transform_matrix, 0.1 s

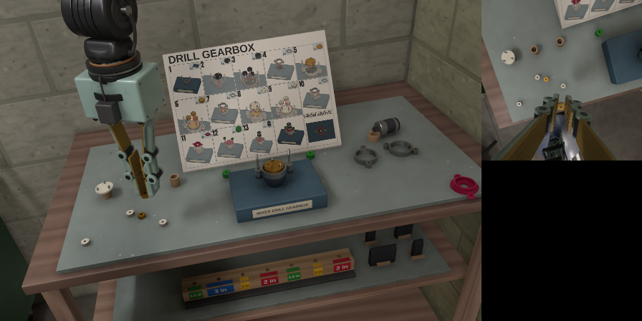R 536 -222 145, 1 2 -100, -42 -91 -2, 15. Camera -162 -364 637, 82 -6 -56, -15 -98 -11
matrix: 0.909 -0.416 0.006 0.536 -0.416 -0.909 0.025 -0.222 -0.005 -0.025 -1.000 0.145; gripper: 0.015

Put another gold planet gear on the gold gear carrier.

matrix: 0.793 -0.610 0.001 0.544 -0.610 -0.793 0.006 -0.283 -0.003 -0.006 -1.000 0.154; gripper: 0.008
